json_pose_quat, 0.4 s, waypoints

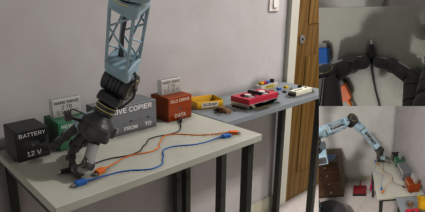R 852 215 789, 33 41 -85, 89 -43 14, 5, tips 0 -16 158, 30 113 167, 0 12 160, -30 114 166. Camera 56 865 1242, 58 -77 -27, -80 -60 -2
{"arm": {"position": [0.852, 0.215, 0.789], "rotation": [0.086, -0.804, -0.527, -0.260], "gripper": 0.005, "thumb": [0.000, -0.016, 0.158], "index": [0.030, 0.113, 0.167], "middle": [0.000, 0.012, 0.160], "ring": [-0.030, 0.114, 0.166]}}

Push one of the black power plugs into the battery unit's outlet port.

{"arm": {"position": [0.852, 0.215, 0.790], "rotation": [0.084, -0.804, -0.527, -0.261], "gripper": 0.000, "thumb": [0.000, -0.002, 0.149], "index": [0.030, 0.100, 0.174], "middle": [0.000, -0.009, 0.146], "ring": [-0.030, 0.104, 0.172]}}
